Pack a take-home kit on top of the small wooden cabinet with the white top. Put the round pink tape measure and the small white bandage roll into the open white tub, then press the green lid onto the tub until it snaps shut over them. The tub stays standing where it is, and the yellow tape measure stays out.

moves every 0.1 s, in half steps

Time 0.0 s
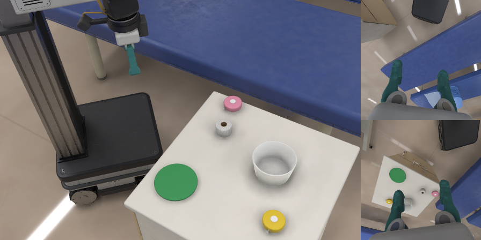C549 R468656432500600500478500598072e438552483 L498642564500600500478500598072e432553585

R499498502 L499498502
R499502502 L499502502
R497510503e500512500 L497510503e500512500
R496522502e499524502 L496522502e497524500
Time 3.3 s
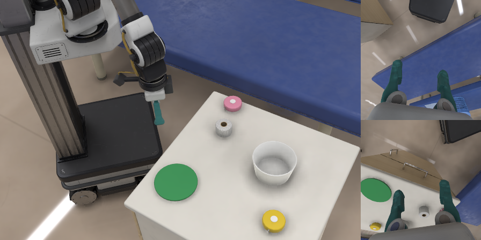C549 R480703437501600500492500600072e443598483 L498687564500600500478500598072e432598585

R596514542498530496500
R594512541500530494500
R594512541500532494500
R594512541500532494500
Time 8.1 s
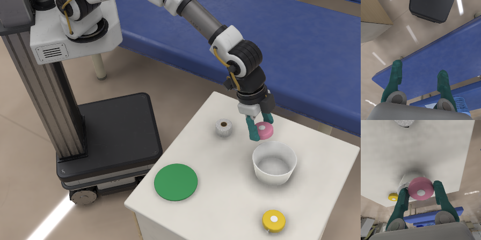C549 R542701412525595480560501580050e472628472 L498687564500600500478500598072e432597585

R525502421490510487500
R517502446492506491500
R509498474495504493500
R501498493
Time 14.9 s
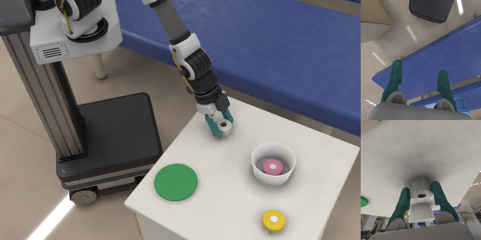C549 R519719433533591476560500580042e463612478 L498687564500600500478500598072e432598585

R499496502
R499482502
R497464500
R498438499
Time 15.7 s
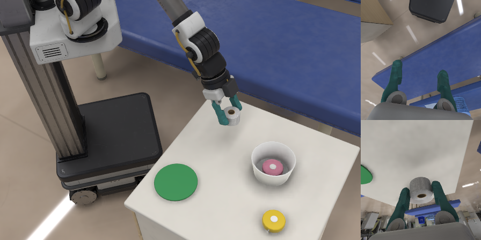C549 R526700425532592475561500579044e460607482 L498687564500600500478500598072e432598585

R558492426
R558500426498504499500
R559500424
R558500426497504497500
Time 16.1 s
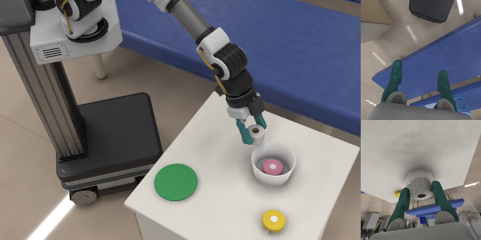C549 R539700409531592475563500577044e468621474 L498687564500600500478500598072e432597585

R555502429497504497500
R541502446498504499500
R526500467
R511498483
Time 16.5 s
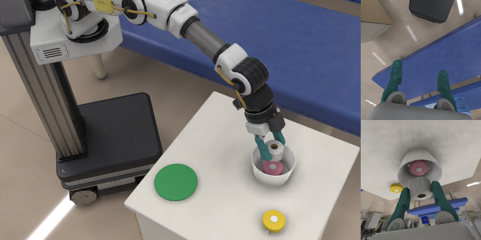C549 R547701399530592474565500576042e474639466 L498687564500600500478500598072e432597585

hold
hold
hold
R497512503
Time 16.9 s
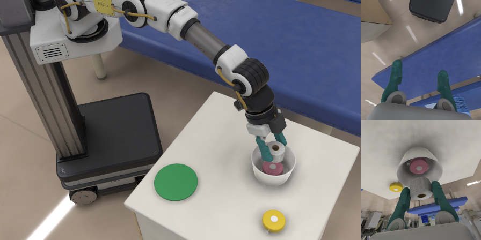C549 R547701398531591473565500576042e474641465 L498687564500600500478500598072e432597585

R497528503
R497540503
R499542502
R496534502
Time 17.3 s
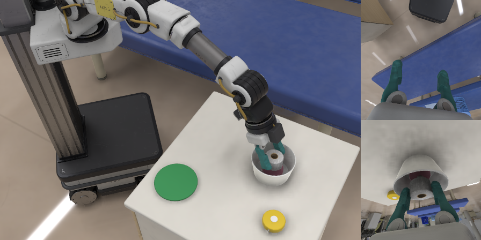C549 R547710399530592474565500576042e475645465 L498687564500600500478500598072e432597585

R496524502
R497512503
hold
hold
hold
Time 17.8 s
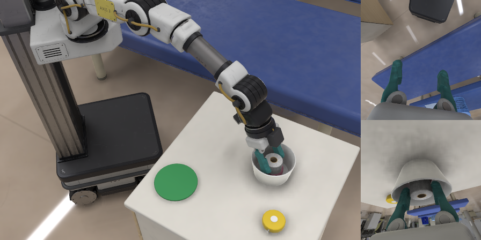C549 R547713399530591473565500576042e475646465 L498687564500600500478500598072e432597585

R497498500500500500510
R497498500500500500508
hold
R497496503
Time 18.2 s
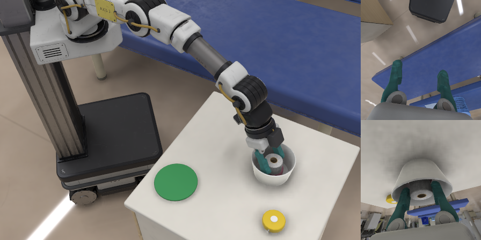C549 R547713398530592474565500576045e475647464 L498687564500600500478500598072e432597585

hold
hold
R496486502
R496468502
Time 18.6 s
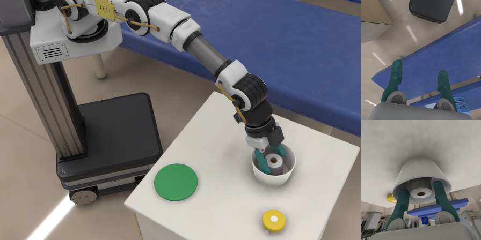C549 R547711399530592474565500576050e475646465 L498687564500600500478500598072e432597585

R490448499500502500500
R477432496500504500500
R452444485500508500500
R420484474502514501500
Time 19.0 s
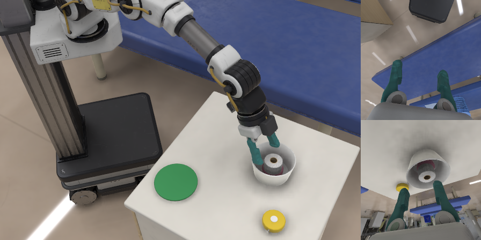C549 R540701396529591472568500573050e472636466 L498687564500600500478500598072e432597585

R401516465503518503500
R394526464505520504500
R395528466505520504500
R394528464503520503500
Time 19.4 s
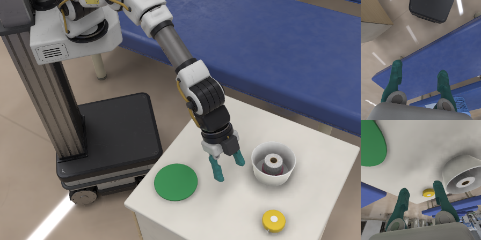C549 R518707388523593471578500562050e465628463 L498687564500600500478500598072e432598585

R395528466503518503500
R398526468503518503500
R411522472503516503500
R436516480503512503500
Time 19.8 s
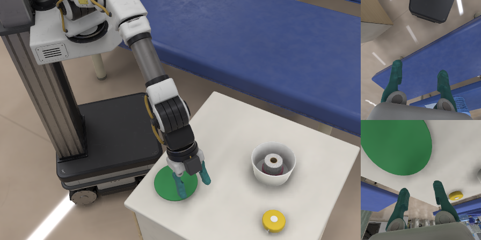C549 R498713382518594470585500552050e458625459 L498687564500600500478500598072e432598585

R459510489502508501500
hold
hold
hold
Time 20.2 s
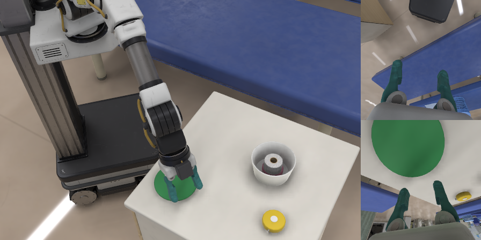C549 R495714381517594470586500550050e457626458 L498687564500600500478500598072e432598585

hold
R497498500
hold
R498496499
hold
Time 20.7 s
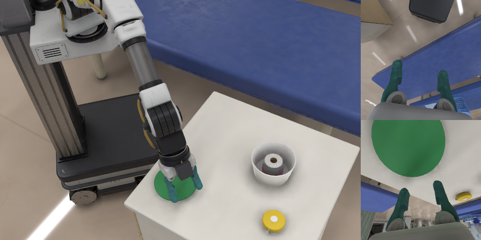C549 R495714380517594470586500550050e457626458 L498687564500600500478500598072e432598585

R497498500
hold
hold
R499512502
R500526503
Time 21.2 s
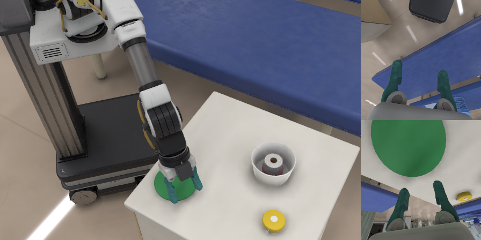C549 R495715380517594470586500550050e457627458 L498687564500600500478500598072e432598585

R498534506
R492530512
R485516524
R480504536
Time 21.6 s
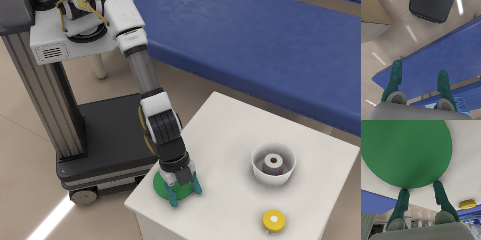C549 R494721383517594470586500550050e457627457 L498687564500600500478500598072e432598585

R474498546
R470496551
R472496545
R479498534
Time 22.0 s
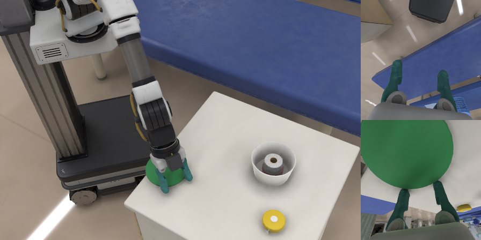C549 R488721392518594470586500550050e454620461 L498687564500600500478500598072e432598585

R486498525
R490494518
R494488508500502500500
R496478502498506496500
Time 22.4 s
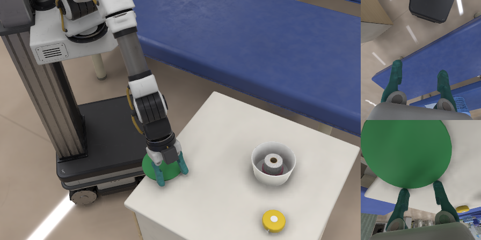C549 R486720396517594470587500550050e453617463 L498687564500600500478500598072e432598585

R497468503495514490500
R494460508492522485500
R488466514491526479500
R482480518493528478500
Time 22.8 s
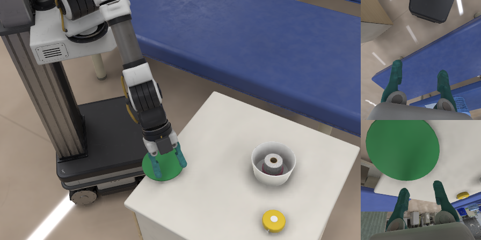C549 R485713397522590462593493537050e450611467 L498687564500600500478500598072e432598585

R479488519493528478500 L497498500
R479490522494528476500
R478490523494528476500
R478492523492526475500
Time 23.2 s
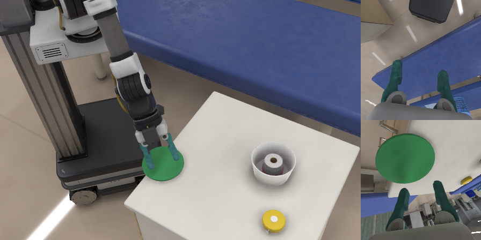C549 R481711402528583452596478517050e441606468 L498687564500600500478499598072e432598585

R479496522492522472500
R480496520492520469500
R480496520490520468500
R482498521490520468500
